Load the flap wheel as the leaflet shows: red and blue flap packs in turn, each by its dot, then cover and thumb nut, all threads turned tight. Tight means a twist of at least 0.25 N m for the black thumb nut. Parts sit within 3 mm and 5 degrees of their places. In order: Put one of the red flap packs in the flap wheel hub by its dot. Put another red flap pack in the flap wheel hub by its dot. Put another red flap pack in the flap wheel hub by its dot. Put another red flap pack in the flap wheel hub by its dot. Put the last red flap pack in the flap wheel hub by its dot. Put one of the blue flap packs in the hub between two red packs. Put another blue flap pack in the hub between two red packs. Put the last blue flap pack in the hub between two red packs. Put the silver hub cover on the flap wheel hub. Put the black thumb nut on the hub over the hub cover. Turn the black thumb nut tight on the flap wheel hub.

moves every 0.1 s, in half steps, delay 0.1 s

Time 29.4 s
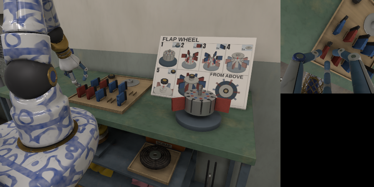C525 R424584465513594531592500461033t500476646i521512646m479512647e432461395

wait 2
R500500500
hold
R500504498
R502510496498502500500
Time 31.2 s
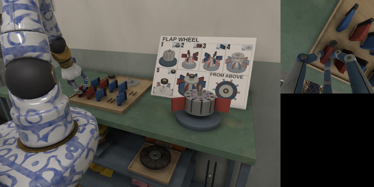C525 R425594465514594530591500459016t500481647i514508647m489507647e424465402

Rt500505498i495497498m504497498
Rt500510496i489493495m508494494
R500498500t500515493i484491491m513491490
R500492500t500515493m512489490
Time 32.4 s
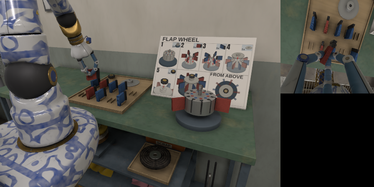C525 R448568457515597519566504425006t500483647i507506644m495506645e435457380

R631488462491572505500
R631496460492572503500
R633500460492572501500i495492496m506486493
R633500460494572499500
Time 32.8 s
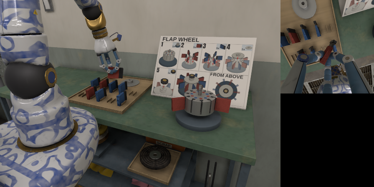C525 R475567449517598505521501402006t500483647i507505644m494505645e440457383

R633500460494572495500
R633498460495572491500
R633500460493572489500t500515492i496492496m505486493
R631500458493572487500e533530562
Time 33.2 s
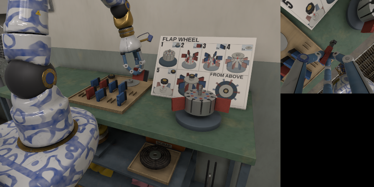C525 R502567441520598491470497405006t500483647i507505644m494505645e446461392

R633502458496572485500e521542583
R631502458496570483500i497491496e511556602
R623500463496566481500e510570608
R610500466496558481500e515578600
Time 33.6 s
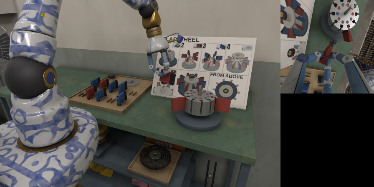C525 R529567433521595478428500431006t500482647i507505644m494505645e451472411

R583502475498542484500e513568578
R554504484497526488500t500516492i498491497m505487494e508550551
R525502493499512492500e503526527
R508500497
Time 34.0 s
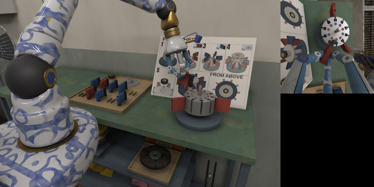C525 R542568429523593472415505448007t500482647i508504644m494505645e454483422

hold
hold
hold
R500508502498500498500
R500516502496502496500e492518519
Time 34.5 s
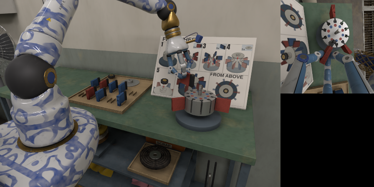C525 R542568429524593472415506448007t500482647i508504644m494505645e453483423

R500516502496502496500e492522521
R500512502496500498500t499517492i499490497
R500510502
R500508502e497512512
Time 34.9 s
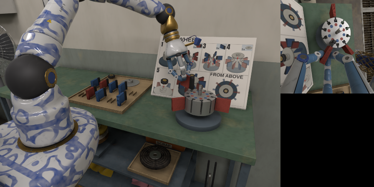C525 R542571429526592469415507448007t500482647i508504644m494505645e452486426

R498506500e494512513
R496504498e493510511
R496502498e491508507
R496502498e491510509
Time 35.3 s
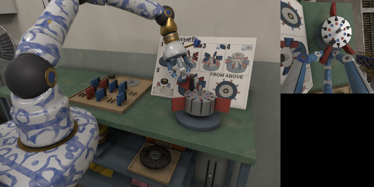C525 R541572429526592469415507448007t500482647i508504644m494505645e450488428

R498504500e495510509
R502504500e499512510
R504506500e501514510
R504508500e501514510
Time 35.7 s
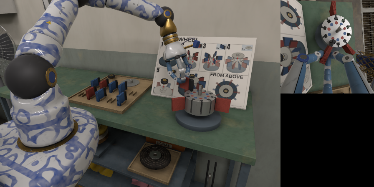C525 R541573429526592469415507448007t500482647i508504644m494505645e450491431

Re501510506
hold
hold
hold
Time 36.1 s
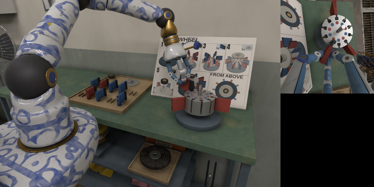C525 R542574429526592469415506448007t500482647i508504644m494505645e450492431

hold
R500504498504500500500
R498510498t499518491m504488495e497506506
R498520498504500500500e494518513
R498530500
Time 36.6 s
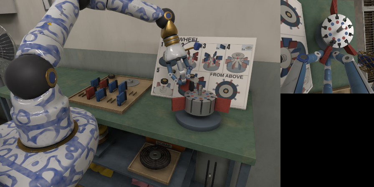C525 R542575429525592471415507448007t500482647i508504644m494505645e449494432

R500536500502500500500
R500534500t500513494i498495498m503491496
R500526502t500505498i500498499m501497499
R500516500t500499500i501500500m499500500
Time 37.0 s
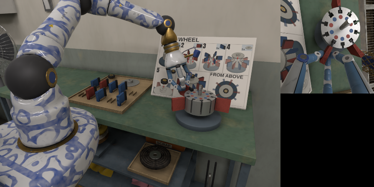C525 R541582429525593472415507448007t500482647i508504645m494505645e450497434

R500508500t500499500i501500500m499500500
Rt500498500i502501500m498501500
Ri503501500m497501500
Rt500498499i504501500m496501500
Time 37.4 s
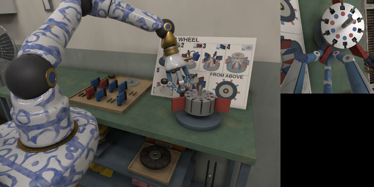C525 R542584429525593472415508448011t500479647i510505645m493506645e450497434

Ri503501500m497501500
hold
Rt500501500i503502501m494503501
Rt500503500i503503502
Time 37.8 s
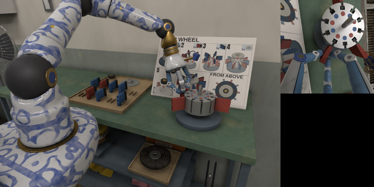C525 R541584429525593472415508448017t500478646i513506645m490507645e450497434

R500498500i503503502m495502501
R500488500
R498472500
R496450500m499500500
